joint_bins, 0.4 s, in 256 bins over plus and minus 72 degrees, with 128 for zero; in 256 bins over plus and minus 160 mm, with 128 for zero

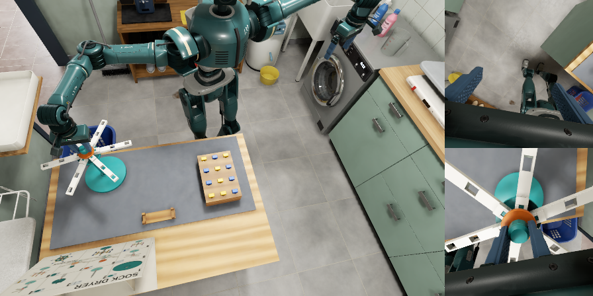R joints 83 120 -79 81 -87 94 -14, 142 -708 257, 1 -1 -100, -41 -91 0, 30. L joints 139 53 -110 93 120 -109 39, 414 302 463, 0 0 -100, 0 -100 0, 110. Torso joints 482. Base. Camera 760 -591 1070, -35 34 -87, 59 80 7

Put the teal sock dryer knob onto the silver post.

126 128 129 129 128 128 206 1 128 128 128 128 128 128 128 255 127 128 128 128
